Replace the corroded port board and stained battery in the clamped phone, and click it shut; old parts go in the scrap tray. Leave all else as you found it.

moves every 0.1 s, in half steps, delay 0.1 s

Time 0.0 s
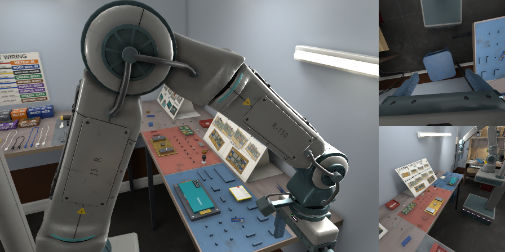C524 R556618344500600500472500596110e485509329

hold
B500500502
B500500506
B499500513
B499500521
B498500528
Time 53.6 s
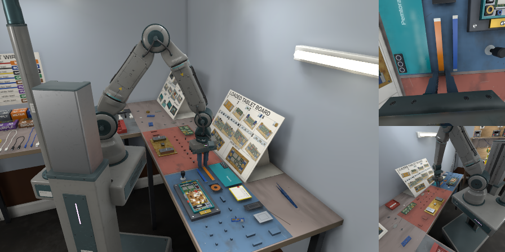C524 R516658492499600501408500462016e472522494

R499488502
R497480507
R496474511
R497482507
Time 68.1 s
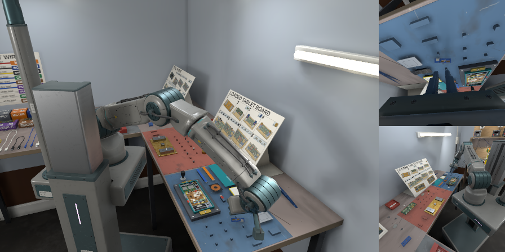C524 R543649412493577563401503487015e484563426

R508520497521512506500
R502510501
hold
hold
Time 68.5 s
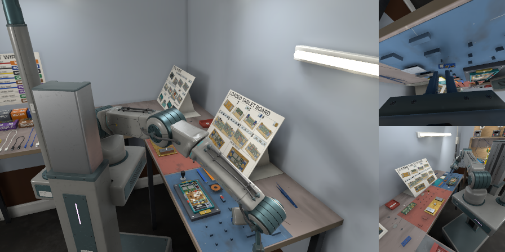C524 R545652411495569572400500493015e485577420

hold
R499512502502500501500
R500522504
R500522506
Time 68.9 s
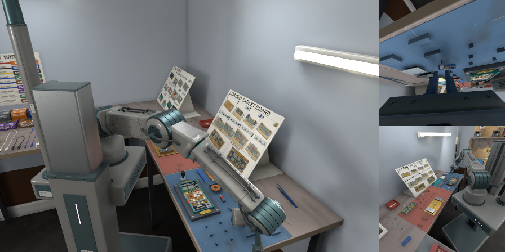C524 R545654412495568573400500493015e485578420

R500512506
R500506506
R500504504
hold
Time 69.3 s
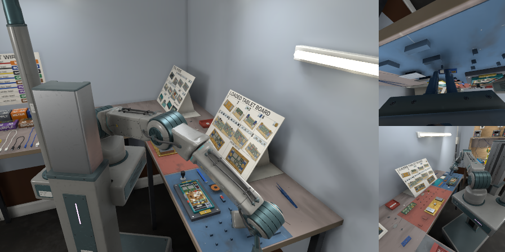C524 R545657413495568573400500493015e486579420

hold
R499502502500500500494
hold
R499502502500500500497
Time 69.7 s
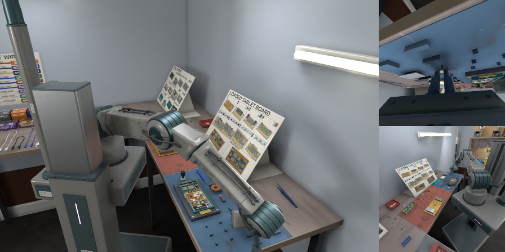C524 R545657413495568573400500493009e486579420

hold
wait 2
R497480501494498500500
R490460503486494497500
R468452511477490493500
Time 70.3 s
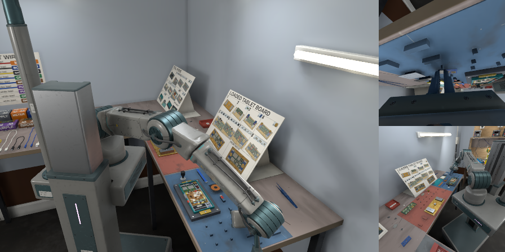C524 R545654413495571571400500492008e485573422

R443460521471486491500
R425472529467484492500
R417488533465484491500
R420502532465484491500
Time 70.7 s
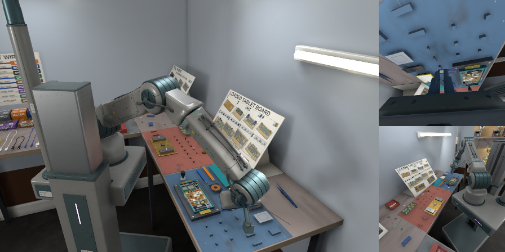C524 R532647418494584553402504482008e477545433

R427506528467484492500
R440510522466484494500
R453512516466486494500
R471514508471486493500
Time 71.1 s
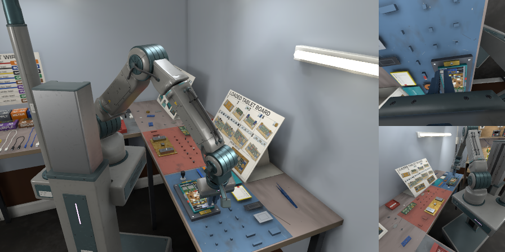C524 R519648422495594533404505471008e471532442

R485514501474488495500
R494510500
hold
R498500499500500500500
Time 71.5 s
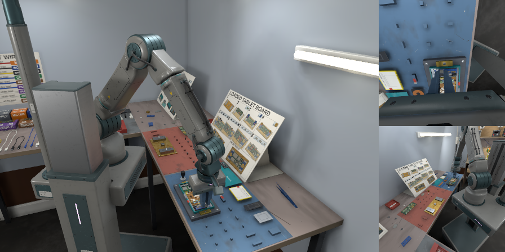C524 R515651424497599516407503463008e469527449

hold
hold
R499506502512500502500
R499510502522498504500
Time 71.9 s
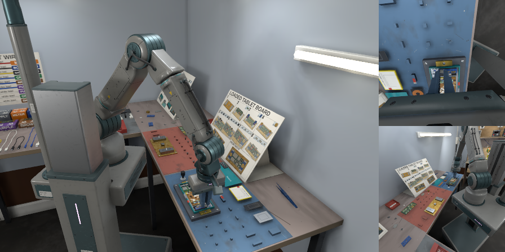C524 R515651424497599516407503463008e469528447

R500512500516498502500
R499510502
R499506502
R499502497496500499500
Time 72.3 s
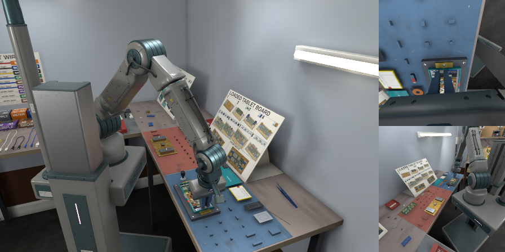C524 R515653424495597525408505462008e470531443

R500502496492502499500
R499502497490502498500
R499502497489500500500
R498502499491500501500
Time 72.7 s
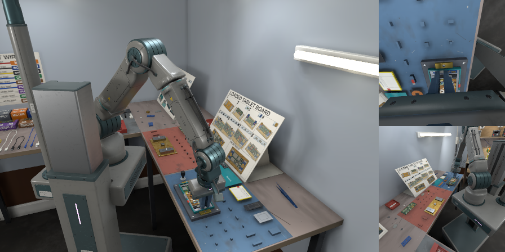C524 R515654424497598520407504463008e470529446

hold
R500500500498500499504
hold
hold
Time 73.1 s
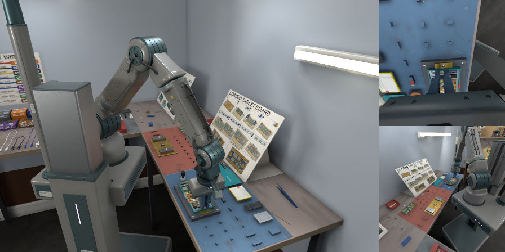C524 R514654424496598517407503463012e470529447

R500496500
R499492502
R496484511
R492480521
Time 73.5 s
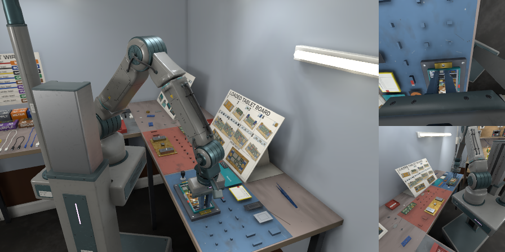C524 R514653423496599517407503463012e470528447

R494484515
hold
hold
R500500500
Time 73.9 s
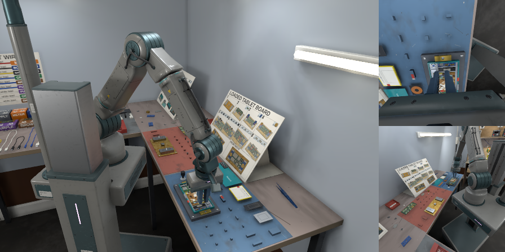C524 R513650426496599517407503463012e468526450

hold
hold
R496482511
R490468526497500501500
R480470552494500500500
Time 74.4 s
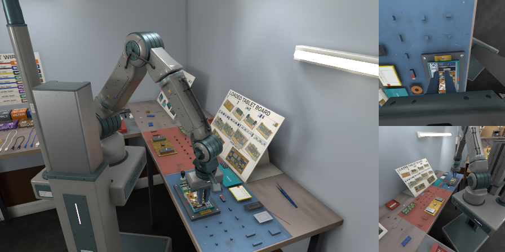C524 R513649427496598517407503463012e467525450

R469484576494500500500
R465492587494500498500
R464496589493500497524
R463500591492500499500
